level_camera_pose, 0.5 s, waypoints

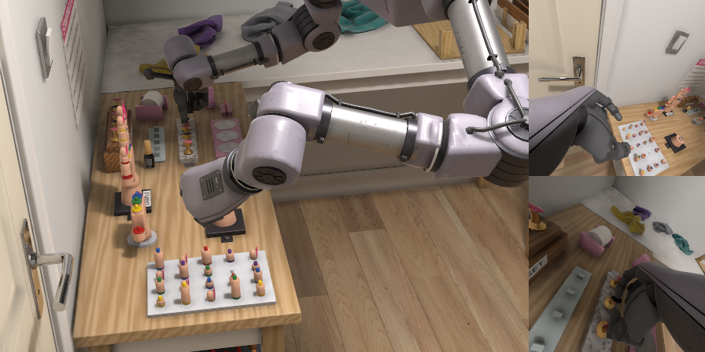R -236 907 1993, -2 99 -12, 7 12 99, 9, tips 15 28 108, 22 61 106, 5 43 74, -11 40 66, -27 38 59. L -101 640 1141, 8 69 72, 99 -16 4, 24, tips 15 -20 125, 23 -73 125, 5 -43 74, -11 -40 66, -27 -38 59. Base. Camera 949, -2 47 88, 100 5 0
R441727748498599488507512599009t500500500i500500500m500500500r500500500l500500500 L475660535508569572599484504024t500500500i500500500m500500500r500500500l500500500 B500500500

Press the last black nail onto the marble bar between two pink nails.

R441727747499599487507514599015i501512510r500500499 Lm500500499r500501500l500501501
